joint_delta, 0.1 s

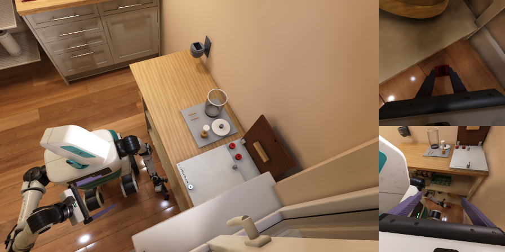R joints 108 11 -41 85 -57 95 5, 290 77 1021, -22 70 -68, 98 14 -17, 128. L joints -15 14 -12 48 -75 -11 -24, 267 373 72, 52 20 -83, 80 -44 40, 43. Torso joints 24. Base. Camera 542 252 2012, -37 27 -89, 41 91 10

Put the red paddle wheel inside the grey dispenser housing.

L535495487440383502624500 B500500500
